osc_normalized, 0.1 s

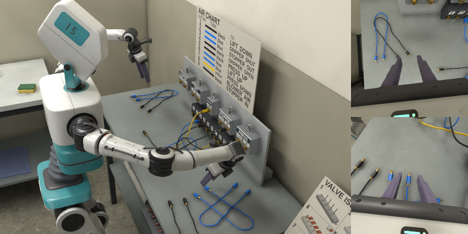R 512 -343 909, -15 48 -86, 96 29 0, 46. L 479 351 1079, 27 4 -96, 14 -99 0, 45. Base. Camera -124 -1472 2010, 34 78 -52, 92 -39 1

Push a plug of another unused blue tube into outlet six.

[0.003, -0.002, -0.066, 0.000, 0.000, 0.000, 0.65, 0.000, 0.000, 0.000, 0.000, 0.000, 0.000, 0.29, 0.000, 0.000, 0.000]
